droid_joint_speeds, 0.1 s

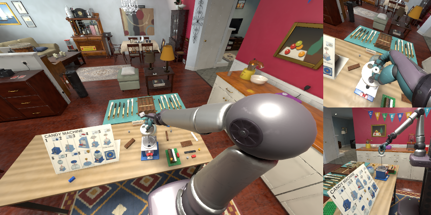R joints 46 9 59 126 19 9 3, 467 141 309, 1 40 -92, 100 -5 -1, 13, tips 15 32 124, 24 59 125, 6 60 125, -10 43 56, -22 42 51. Torso joints 755. Base. Camera 24 137 853, 73 -15 -66, -20 -98 0

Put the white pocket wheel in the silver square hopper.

[-0.12, 0.05, -0.10, 0.04, -0.09, -0.09, 0.08, 1.00, 0.000, 0.000, 0.000, 0.000, 0.000, 0.000, 0.000, 0.000, 0.000, 0.000, 0.000, 0.000, 0.000, 0.000, 0.000, 0.000, 0.000, 0.000, 0.00]
